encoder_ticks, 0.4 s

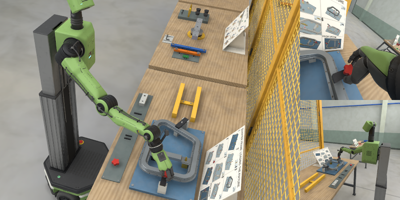R joints 56 24 35 -57 33, 716 -455 104, 10 8 -99, 69 -72 2, 48, tips 15 15 124, 24 79 125, 6 78 125, -10 40 63. Torso joints 777. Base. Camera 825 -1492 1403, -17 76 -63, 96 28 8
2690,2317,2447,1399,2421,48,15,15,124,24,79,125,6,78,125,-10,40,63,777,0,0,2048

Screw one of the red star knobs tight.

2790,2292,2265,1491,2221,49,15,15,124,23,79,125,6,78,125,-10,40,66,777,0,0,2048
